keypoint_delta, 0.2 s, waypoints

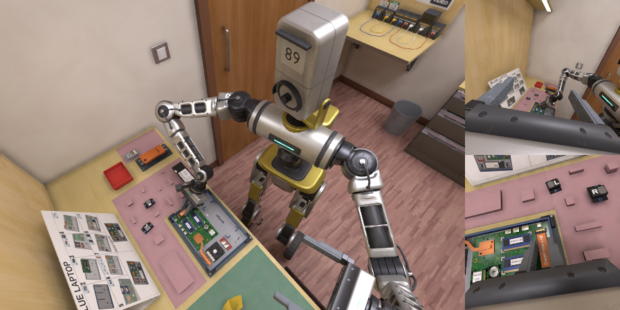R -236 981 435, -47 79 -40, -65 -1 76, 21. L 105 490 99, -82 7 57, 58 3 82, 110. Base. Camera 1020, -2 80 60, 100 3 0

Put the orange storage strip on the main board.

R500503500498499504504499497 L500500500 B500500500
